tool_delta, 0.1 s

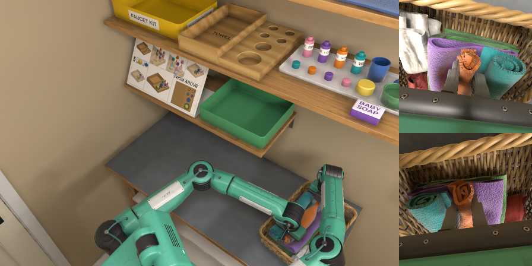R 473 1304 805, -11 99 -12, 70 -1 -72, 18. L 326 1300 664, 11 99 10, -69 1 72, 19. Base. Camera 1362, -3 71 70, 100 4 0

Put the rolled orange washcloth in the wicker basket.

R500501499500500500521 L500499498500500500538 B500500500
